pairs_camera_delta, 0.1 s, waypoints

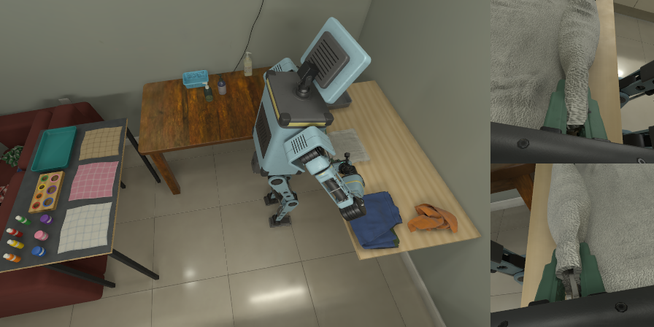R 566 -23 1644, -15 -38 91, 98 -21 8, 15. L 535 -179 1750, 15 99 0, -99 15 -6, 11. Base. Camera 2207, -4 -55 -83

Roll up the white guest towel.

R: position x=+1 y=-7 z=-11 rotation rx=-0.2 ry=-0.5 rz=+0.1 grip=-7 | L: position x=-1 y=-7 z=-10 rotation rx=+0.5 ry=-0.1 rz=-0.2 grip=-5 | base forward=+0 left=+0 turn_left=+0.0
